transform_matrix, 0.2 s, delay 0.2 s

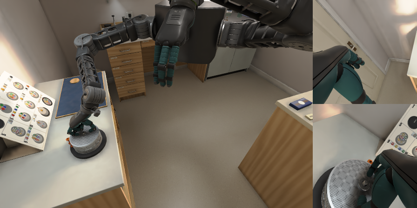R 587 -323 933, 4 3 -100, 68 -73 1, 29, tips 16 15 107, 16 75 108, 6 43 73, -10 40 65. L 520 81 1330, 0 0 -100, -100 0 0, 96, tips 15 12 123, 21 -106 124, 4 -106 125, -13 -107 122. Base. Camera 868 211 1537, -67 -32 -67, -40 91 -4
right matrix: 0.734 0.678 0.037 0.587 0.678 -0.735 0.025 -0.323 0.044 0.006 -0.999 0.933; gripper: 0.029; thumb: 0.016 0.015 0.107; index: 0.016 0.075 0.108; middle: 0.006 0.043 0.073; ring: -0.010 0.040 0.065
left matrix: 0.000 -1.000 0.000 0.520 -1.000 0.000 -0.001 0.081 0.001 0.000 -1.000 1.330; gripper: 0.096; thumb: 0.015 0.012 0.123; index: 0.021 -0.106 0.124; middle: 0.004 -0.106 0.125; ring: -0.013 -0.107 0.122
base: 0.000 0.000 0.000

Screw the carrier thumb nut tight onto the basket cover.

right matrix: 0.734 0.678 0.039 0.581 0.677 -0.735 0.024 -0.326 0.045 0.009 -0.999 0.972; gripper: 0.025; thumb: 0.018 0.018 0.106; index: 0.017 0.075 0.108; ring: -0.010 0.041 0.066
left matrix: 0.000 -1.000 0.000 0.520 -1.000 0.000 0.000 0.081 0.000 0.000 -1.000 1.330
